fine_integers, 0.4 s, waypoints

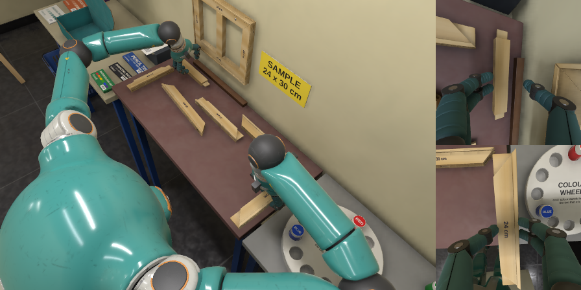R 406 -164 132, 20 -2 -98, 0 -100 2, 29, tips 0 -24 145, 12 22 146, -12 22 146. L 595 468 61, 44 22 -87, 89 0 45, 51, tips 0 35 145, 12 -33 146, -12 -33 147. Base. Camera 65 -372 863, 37 46 -81, 79 -62 0
40631,-16360,13154,31038,26,3193,2936,0,-2418,14476,1151,2234,14622,-1151,2222,14612,59527,46845,6107,19853,20908,7130,5066,0,3461,14522,1152,-3324,14637,-1152,-3304,14661,0,0,0

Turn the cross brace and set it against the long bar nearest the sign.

40606,-16350,13185,31037,29,3197,1458,0,939,12844,1151,-352,13640,-1151,-383,13515,59739,46844,5247,20032,21084,6901,4375,0,2962,14522,1152,-2824,14637,-1151,-2804,14661,-5,19,0
